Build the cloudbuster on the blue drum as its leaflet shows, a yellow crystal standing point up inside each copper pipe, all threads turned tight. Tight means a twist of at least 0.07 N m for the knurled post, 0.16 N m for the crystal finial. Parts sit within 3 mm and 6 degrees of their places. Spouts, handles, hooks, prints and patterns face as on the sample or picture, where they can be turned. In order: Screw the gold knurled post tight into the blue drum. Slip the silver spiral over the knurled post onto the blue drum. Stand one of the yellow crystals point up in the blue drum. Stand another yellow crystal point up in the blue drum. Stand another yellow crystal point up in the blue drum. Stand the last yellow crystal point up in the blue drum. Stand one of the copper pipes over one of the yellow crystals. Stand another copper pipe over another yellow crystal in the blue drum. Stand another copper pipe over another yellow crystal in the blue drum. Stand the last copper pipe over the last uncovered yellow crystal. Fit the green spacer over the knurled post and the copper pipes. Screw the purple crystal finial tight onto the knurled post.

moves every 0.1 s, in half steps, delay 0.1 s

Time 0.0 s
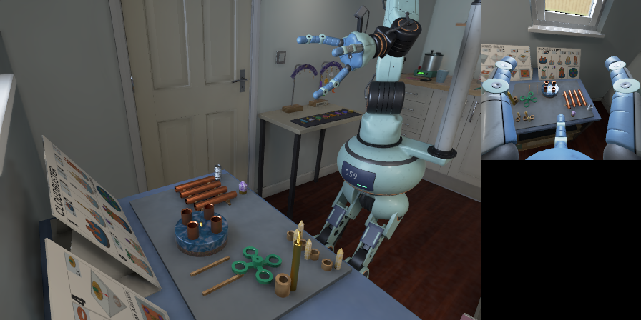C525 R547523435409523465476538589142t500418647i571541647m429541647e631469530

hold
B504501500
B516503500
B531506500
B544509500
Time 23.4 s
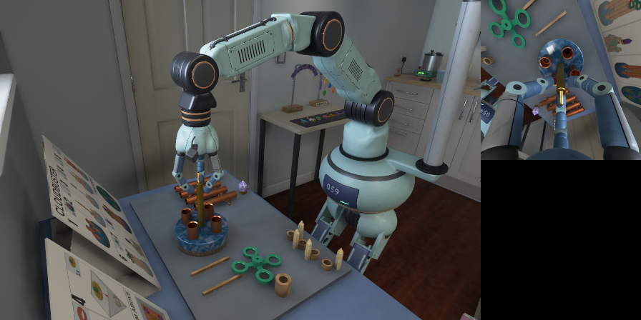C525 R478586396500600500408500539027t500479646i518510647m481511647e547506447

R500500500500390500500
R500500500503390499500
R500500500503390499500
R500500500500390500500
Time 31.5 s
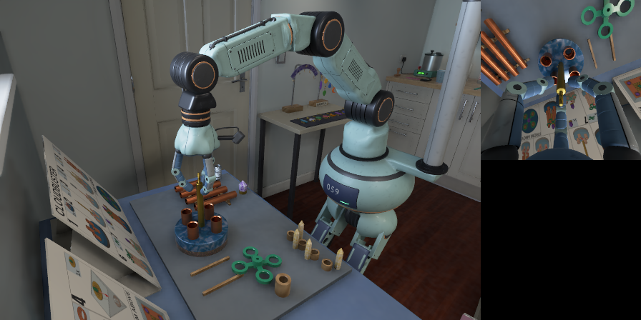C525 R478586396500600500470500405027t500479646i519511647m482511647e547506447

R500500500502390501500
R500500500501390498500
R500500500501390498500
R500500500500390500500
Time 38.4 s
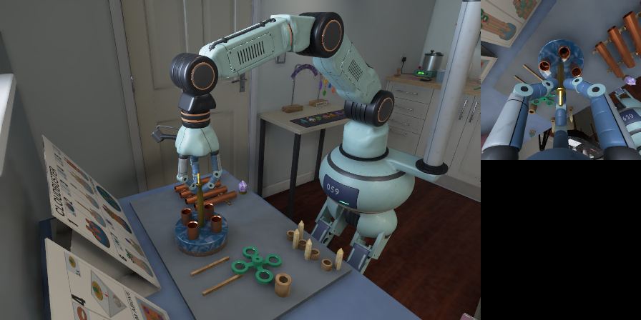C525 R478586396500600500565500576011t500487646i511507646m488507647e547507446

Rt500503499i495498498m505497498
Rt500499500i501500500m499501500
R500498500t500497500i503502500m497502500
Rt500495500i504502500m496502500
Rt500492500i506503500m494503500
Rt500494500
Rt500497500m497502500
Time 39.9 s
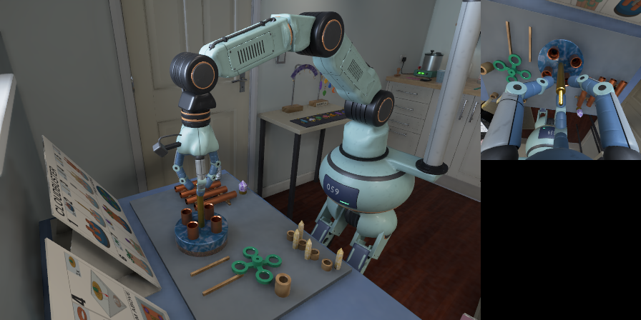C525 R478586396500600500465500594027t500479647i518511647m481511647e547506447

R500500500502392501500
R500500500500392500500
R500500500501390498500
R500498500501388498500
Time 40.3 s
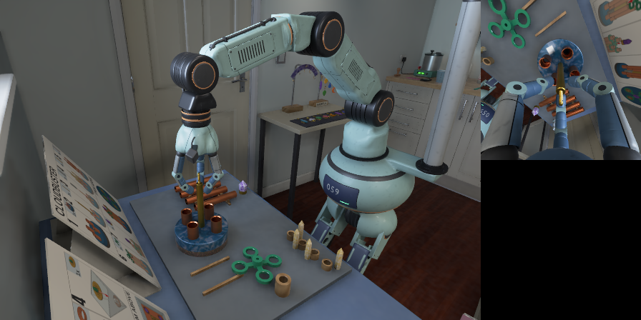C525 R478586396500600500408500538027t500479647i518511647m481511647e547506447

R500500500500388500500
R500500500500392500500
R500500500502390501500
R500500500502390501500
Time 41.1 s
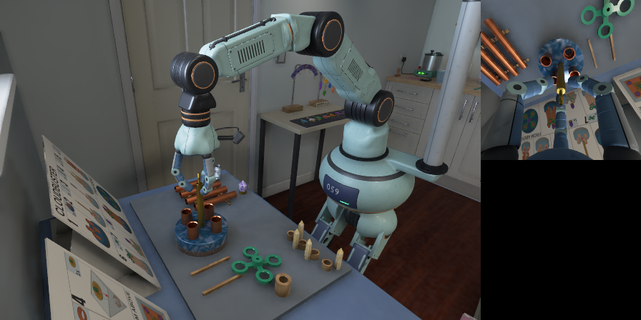C525 R478586396500600500470500405027t500479647i518511647m481511647e547506447

R500500500502390501500
R500500500501390498500
R500500500501390498500
R500500500500390500500
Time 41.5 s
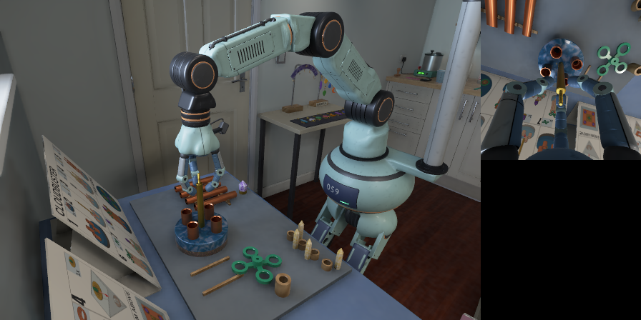C525 R478586396501600500550500413027t500479647i518511647m481511647e547506446

R500500500500390500500
R500500500502390501500
R500500500502390501500t500505500i496497500m505497500
R500500500500390500500
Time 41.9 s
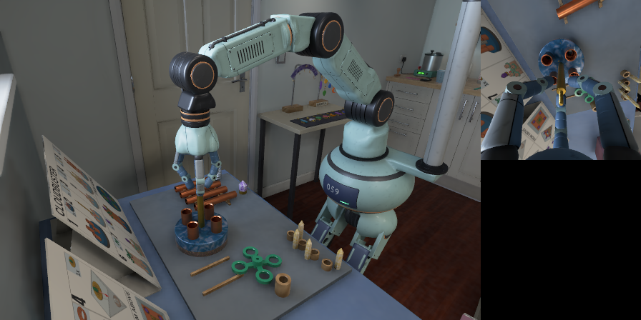C525 R478586396500600501598500479027t500479647i518511647m482511647e547507446

R500500500500398500500t500505500i495497500
R500500500500438500500t500505500i495497500m505497500
R500498500500476500500t500505500i495498500m505497500
Rt500505500i495497500m505497500
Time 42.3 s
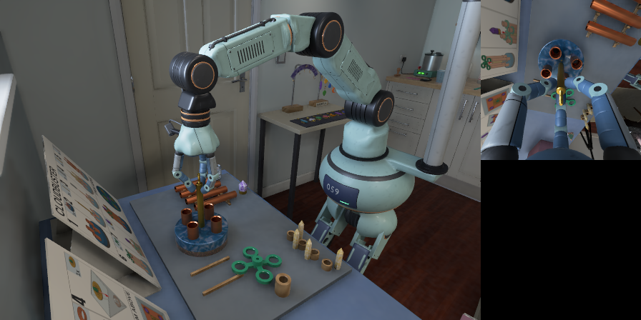C525 R478586396500600500593500537014t500485647i513507647m487508647e547507446

Rt500501499i497499498m503498498
Rt500504497i493496496m507496495
Rt500506496i492495494m509495494
R500500500i492495496
hold
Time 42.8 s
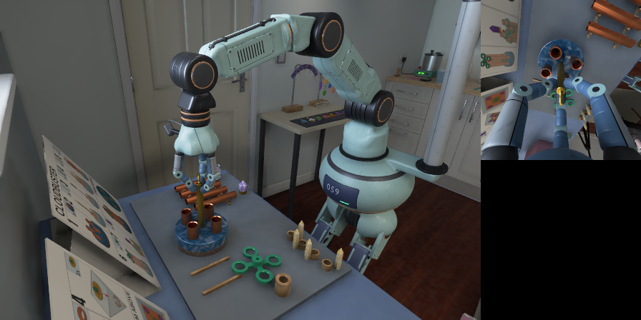C525 R478586396500600500593500537011t500487646i512507646m488507647e547507446

R500498500500508500500t500505498
R500498500500546500500
R500500500500584500500
R500500500499602502500i493497496m507496496
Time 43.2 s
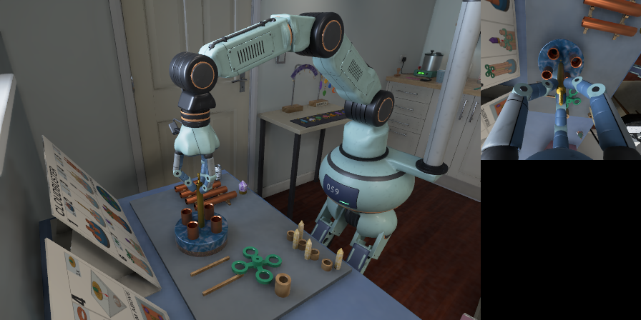C525 R478586396500600500599500515011t500486646i512506647m488507647e547507446

R500500500499606502500i492496496m508495496
R500498500498608499500
R500498500498606499500
R500500500500606500500
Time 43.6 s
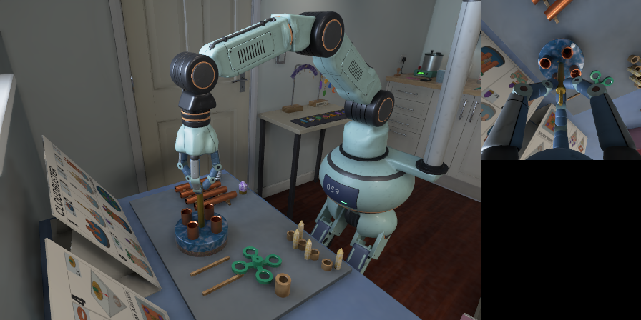C525 R478586396500600500580500440011t500486646i512506647m488507647e547506447

R500500500500606500500
R500500500500606500500
R500500500500606500500
R500498500498606499500
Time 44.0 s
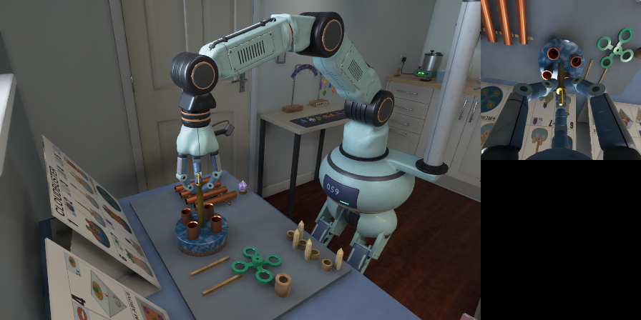C525 R478586396500600500513500401011t500486646i512506647m488507647e547506446

R500498500498608499500
R500500500500606500500
R500500500500606500500
R500500500500606500500
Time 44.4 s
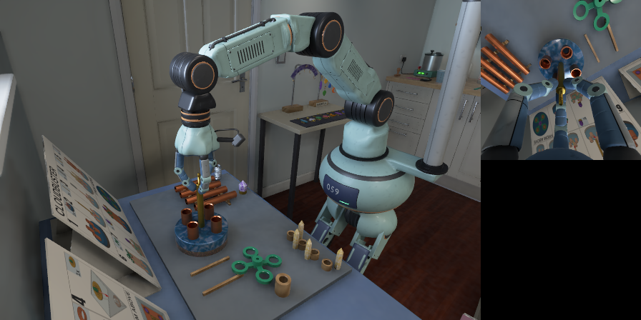C525 R478586396500600500437500422011t500486646i512506647m488507647e547507446

R500500500500606500500
R500500500499606502500
R500498500499608502500t500504498i493501497m503494497
R500498500498608499500i492502497m503492497
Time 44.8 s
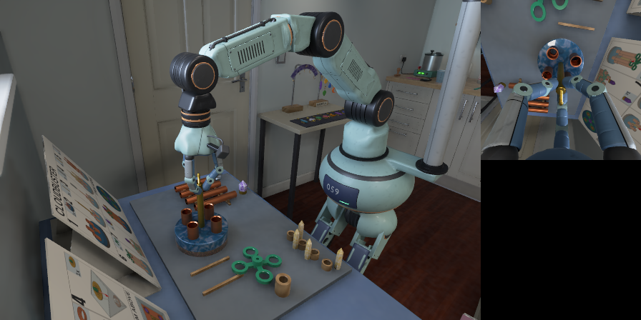C525 R478586396500600500400500491011t500486646i513503646m490509647e547506446

R500500500498606499500i492504497m502491497
R499500502500606500500i493502498
R500500500500606500500
R500500500500606500500i495498498m504495498
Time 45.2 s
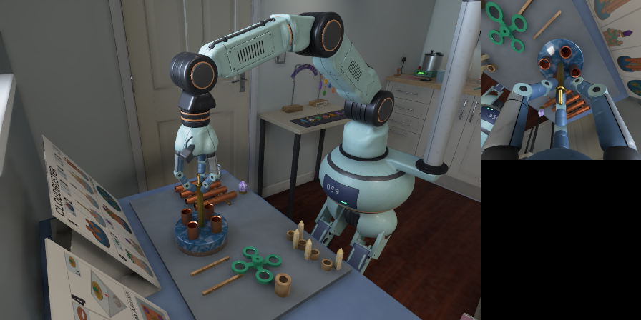C525 R478586396500600500424500565012t500486646i511508646m488506647e547507446

R500500500500606500500t500505498i495496497m505495497
R500500500499606502500m506496497
R500500500499600502500i494497497
R500500500500562500500t500506498i492498497
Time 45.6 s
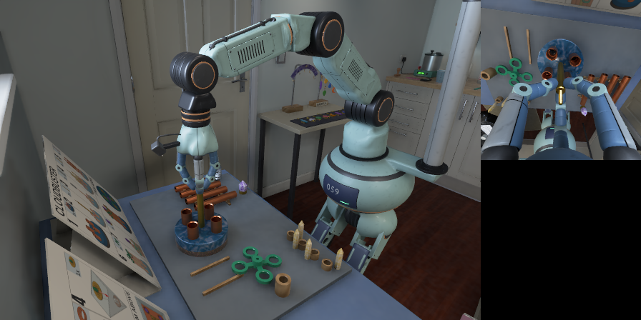C525 R478586396500600500492500600012t500486646i512506646m488507647e547506447

R500500500500524500500t500506497m505493496
Rt500505498i493500498m504493497
R500500500
Ri493500497
Rt500506497i492499496m505492496
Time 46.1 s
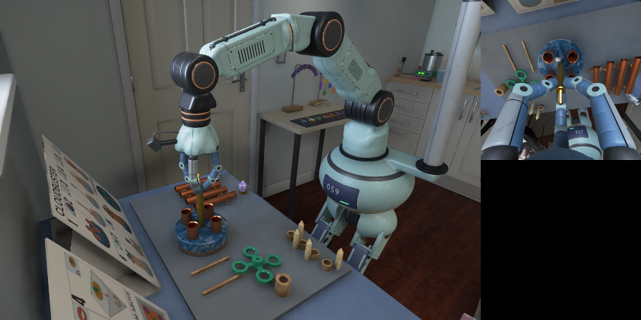C525 R478586396500600500511500599011t500486646i512505646m488507647e547506447

R500502500i491499496m506492496
hold
R500502500i492500497
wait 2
R500502500500510500500t500511495i486496493m512489492
R500502500500518500500t500517491i478492487m519485486
R500502500500524500500t500519489i476491484m522483483
R500502500500526500500i476491485
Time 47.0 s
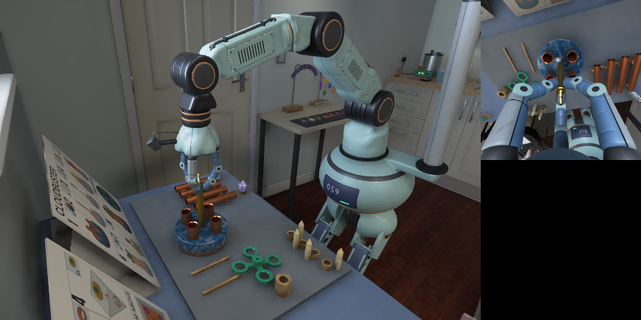C525 R478586396500600500518500598010t500487646i511505646m489507646e547506446

R500502500500528500500
R500502500500528500500m521483484
R500502500500528500500i476492485
R500502500500526500500
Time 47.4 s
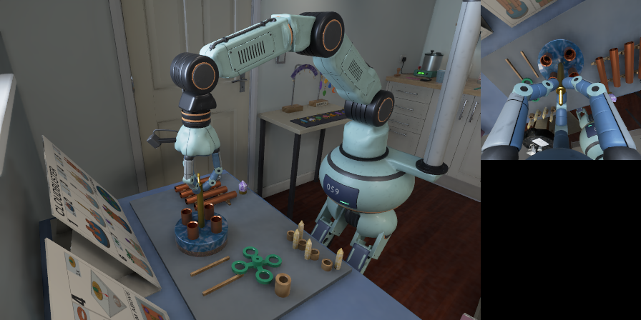C525 R478586396500600500537500593009t500487646i512504646m490507646e547506446

R500502500500520500500i474494485m519481485
R497502501500514500500
R497502501500510500500i473495485m517480485
R500502500500510500500
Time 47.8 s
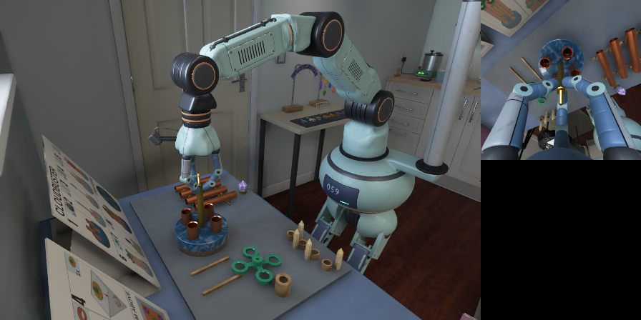C525 R478586396500600500551500586009t500487646i512503646m491508646e547506446

R500502500500510500500i474496485m518479484
R500502500500510500500
R500502500500516500500
R499502502500522500500i473497485m517478484
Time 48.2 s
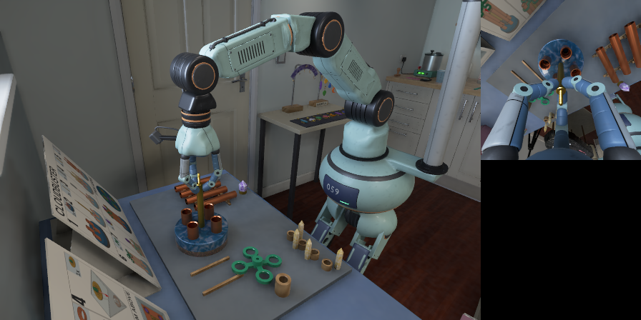C525 R478586396500600500557500582009t500487646i512503646m491508646e547506446

R500500500500496500500
Ri473498485m516476484
hold
Ri473499485m517476483
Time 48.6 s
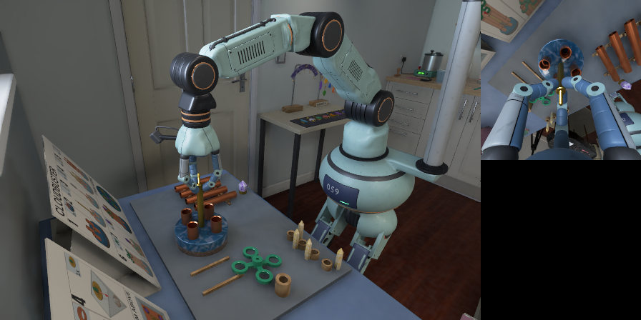C525 R478586396500600500558500581009t500487646i512503646m491508646e547506446

hold
Rt501514493i479496489m516484488
Rt500505498i493499497m505494497
Rt500499500i501500500m499500500
Rt500497500i502502500m497501500
Rt500495500i504503500m495502500
Rt500492500i505506500m492502500
Rt500494500i505507500
Rt500497500i502505500
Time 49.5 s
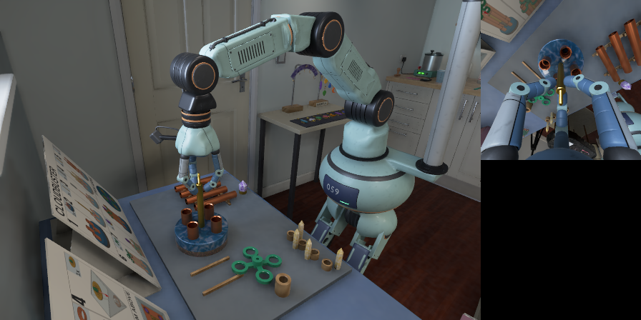C525 R478586396500600500558500581020t500482646i516506646m486510646e547506446

Rm498500500
hold
Ri500500501
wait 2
R500480500
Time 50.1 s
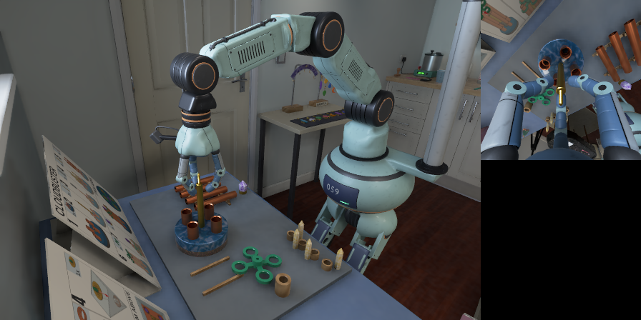C525 R478586396500600500558500581027t500479646i519511647m482511647e547506446

R499458502t500494500i505503500m495503500
R500442507494492499500
R503438518487482499500
R504442541475466504500m498501500
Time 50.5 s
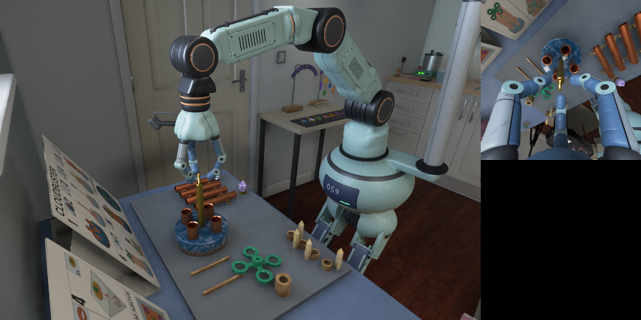C525 R478577397500600497555502584036t500474646i522513647m478513647e548504448

R504454565466454508500m499500500
R508472587464454514500
R507490601467460518500
R508506611473468524500
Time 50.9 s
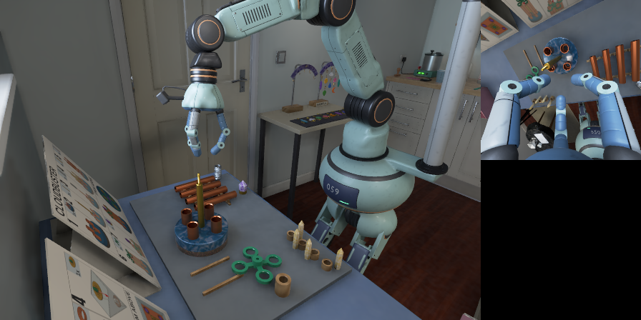C525 R479568411497596472526527593039t500473646i524513647m477514647e556489463

R510522619480474528500
R512534620488480530500
R511544617495486529500
R510554612502490529500
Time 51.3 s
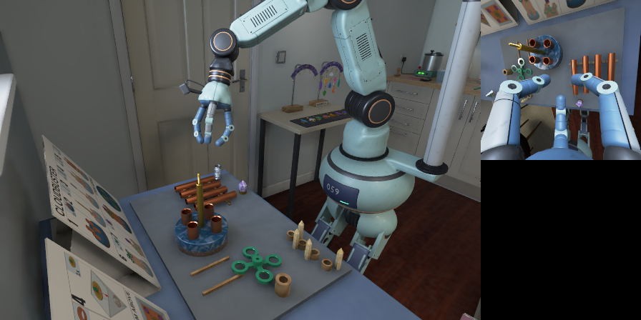C525 R481573437483589457502544590039t500473646i524513647m477514647e567479476

R509562609507492527500
R509568604514494524500
R509572597519494520500
R508578590522492517500
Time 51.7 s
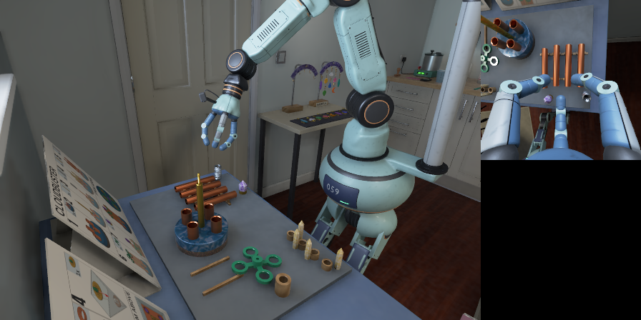C525 R482587460468587461490537592039t500473646i524513647m477514647e570477482

R506578577523492513500
R504564549517496507500
R502546520507498504500
R501524505
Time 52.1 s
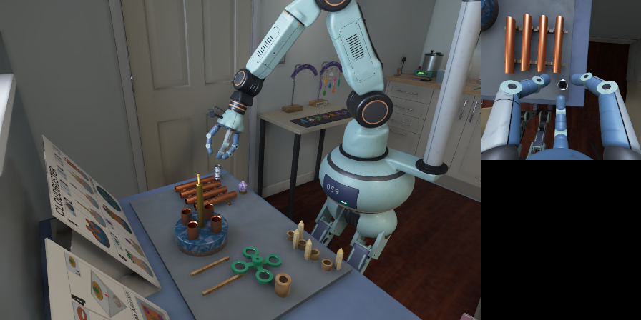C525 R483602475463588471483524596039t500473646i524513647m477514647e563479485

hold
R498500499
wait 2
R500500500
hold
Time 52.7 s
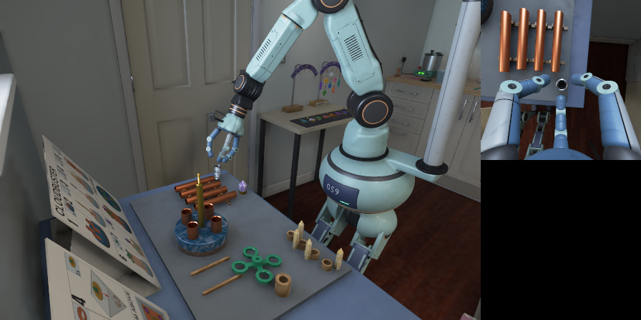C525 R483604475462588471483524596039t500473646i524513647m477514647e561481485

hold
R500514500
R499528502503500499500
R497534501
R498534499
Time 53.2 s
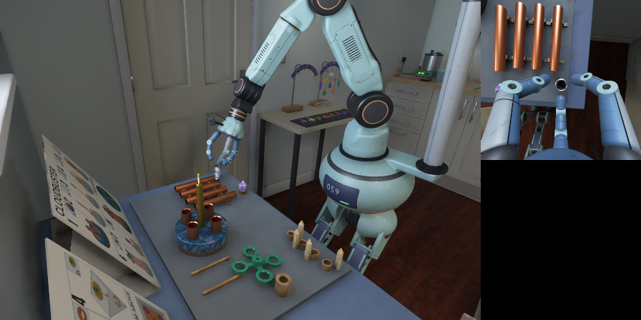C525 R483608475463589472483523596039t500473646i524513647m477514647e559482485

R500532500
R502526501
R500514500
hold
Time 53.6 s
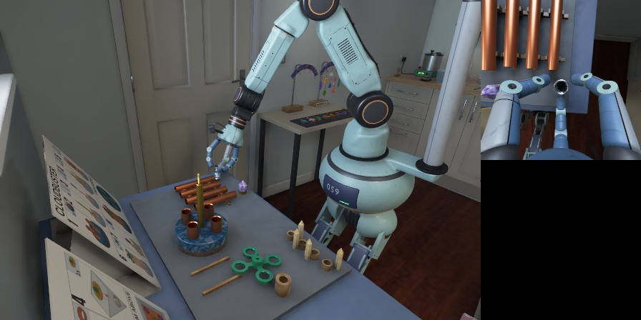C525 R483614475463589472483523596039t500473646i524513647m477514647e554485486

R500500500
Rt500504500i495497500m504498500
hold
Rt500504500i495497500m504498500
Rt500504500i495497499m504497500
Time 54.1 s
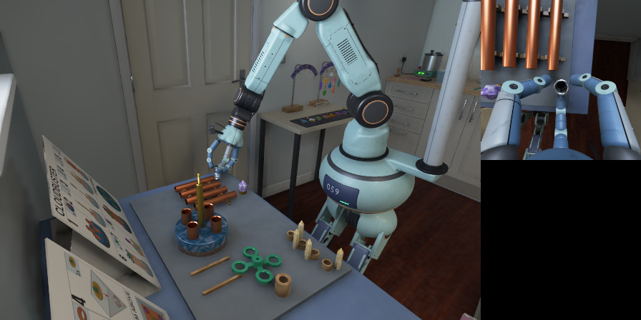C525 R483614475463589472483523596033t500475646i521512647m479512647e554485486

Rt500504500i495497500m504497500
Rt500504500i495497500m504497500
Rt500502500i499500500m502499500
Rt500503499i496498498m504498498
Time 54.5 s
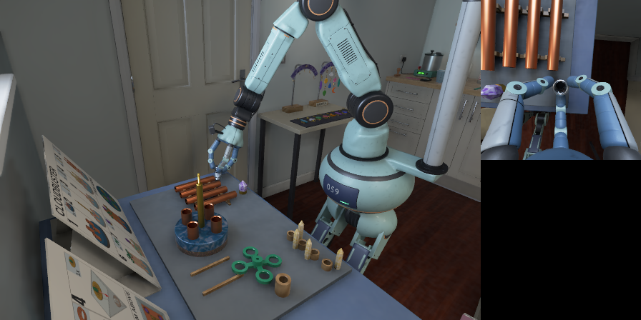C525 R483614475463589472483523596025t500479647i517509647m482510647e554485486

Rt500504498i494497496m506497497
Rt500505498i492496496m507496497
Ri493496497
hold
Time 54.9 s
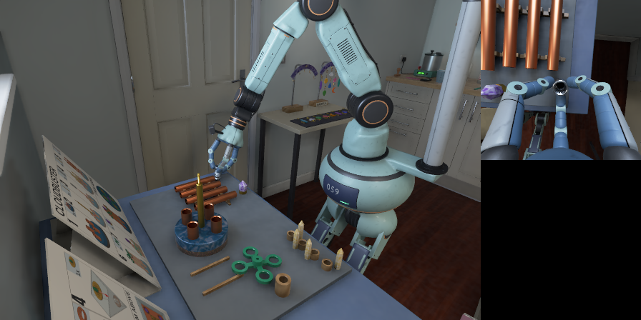C525 R483614475463589472483523596023t500480646i516509646m483510647e554485486

Ri494496498
R500496500
R503478495
R506454485496500500500
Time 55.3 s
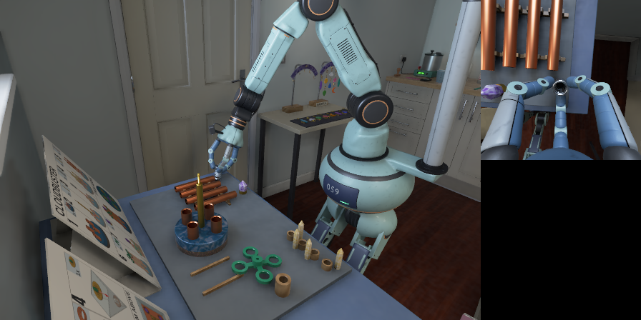C525 R483614475463589472483523596022t500480646i516509647m484509646e554485486

R516430461492500498500
R525418436491500495500
R526414418491500492500
R519418410492502491500
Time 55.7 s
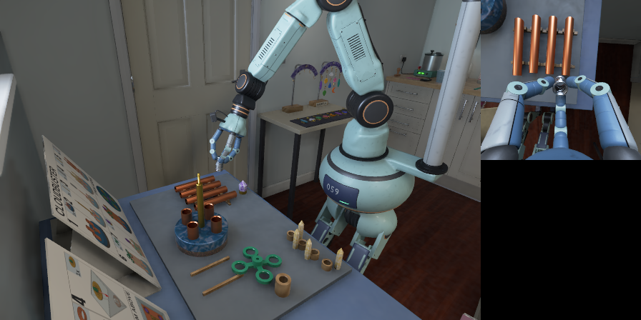C525 R486600467464588468483527595022t500480646i516509647m484509646e566479483

R509424404494502487500
R499430398496504486500
R488440392501506487500
R482448391504510489500
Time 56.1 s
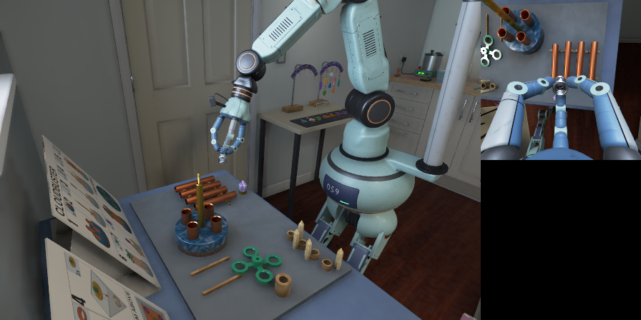C525 R489583446471589465487532594022t500480646i516509647m484509646e576475479

R476454389509514492500
R471458389511518497500
R471460389510524503500
R474458393509528508500i494495496m504498498
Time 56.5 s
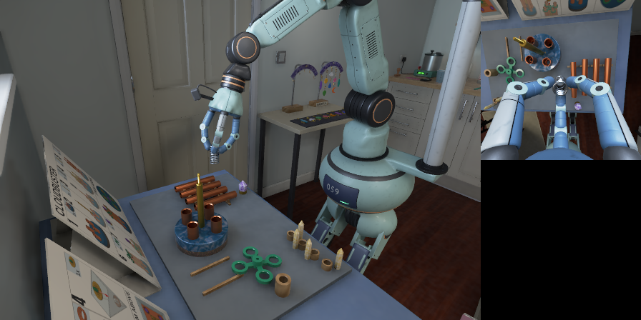C525 R484573422473593474498526597022t500480646i516509647m484509646e572477471

R481458397506530513500
R485464406503530515500
R493488440499520513500t500504499i496497498m503499499
R498512476499508506500
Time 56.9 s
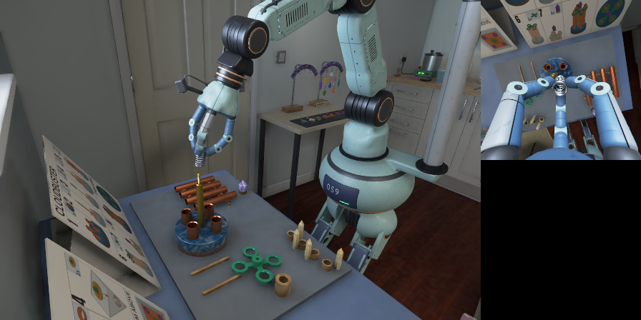C525 R479564400462591487517521596022t500480646i516508646m484509646e569482460

R499516495
hold
R502500501499500502500
hold
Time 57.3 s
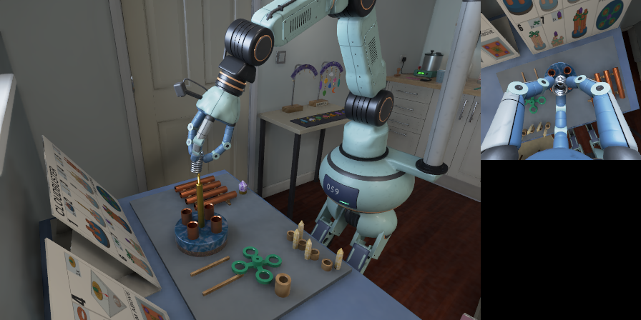C525 R478567397459590488520522596022t500480647i516508646m484509647e568484458

hold
hold
R497500501500500496500
R495502501504500481500
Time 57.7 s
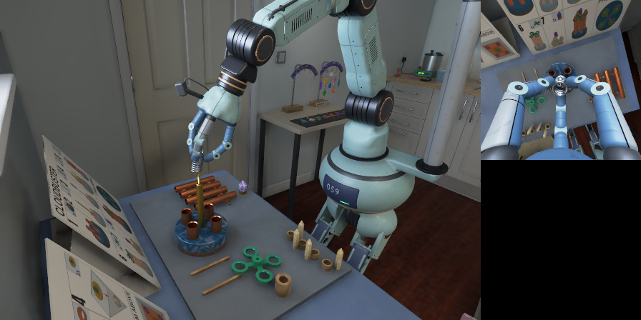C525 R479566397458590488520522596022t500480647i516508646m484509647e568483458

R493504500506500469500
R495508497504500477500
R498510499501500491500
R502510501t500504498m502498499
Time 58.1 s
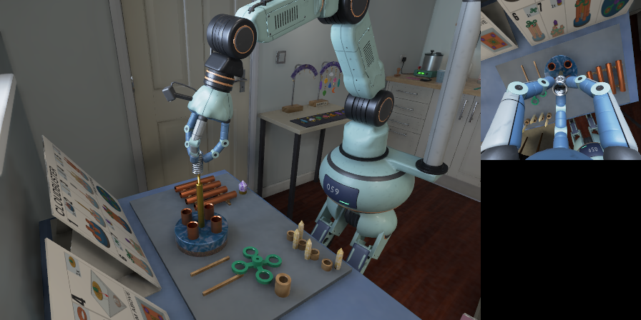C525 R478567397473596491523516596022t500480647i516508646m484509647e562488455

R502510501
R500512500
R500512500
R500512500
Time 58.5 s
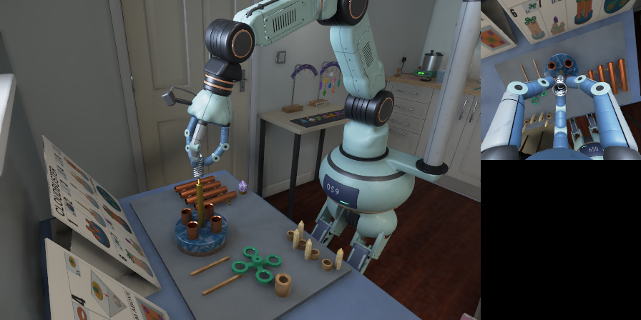C525 R478570397474596490523516596022t500480646i516509646m484509647e561489455

R500510500
R500510500
R500510500
R500512500
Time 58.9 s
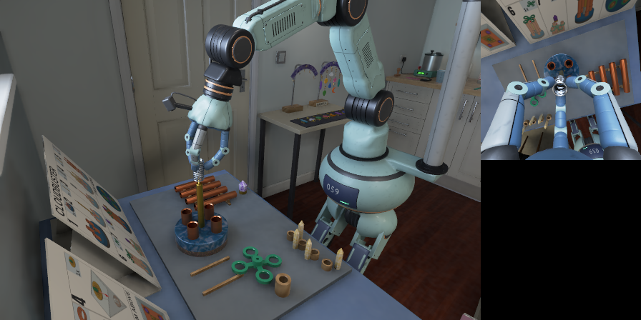C525 R478572397473596490523516596022t500480646i516509646m484509647e561489455

R500512500
R500510500
R500510500
R500510500
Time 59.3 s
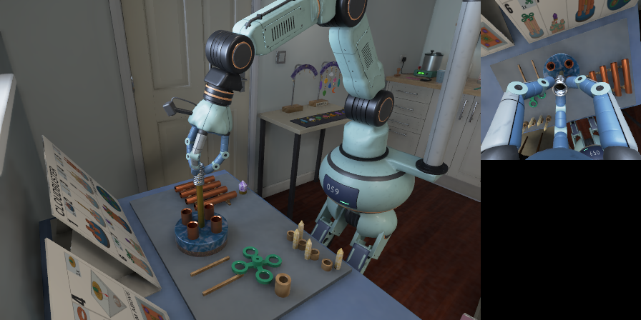C525 R478575397473596490523516596022t500480646i516509646m484509647e561490454

R500510500
hold
R500504500
hold
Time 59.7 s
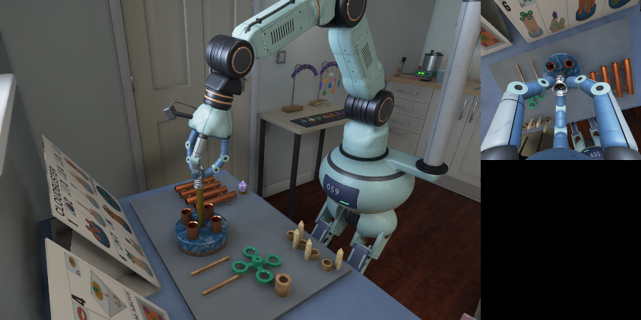C525 R478576397473596490523516596022t500480646i516509646m484509647e560490454

R500500500
R500502500
R501516498
R501532498500498504500
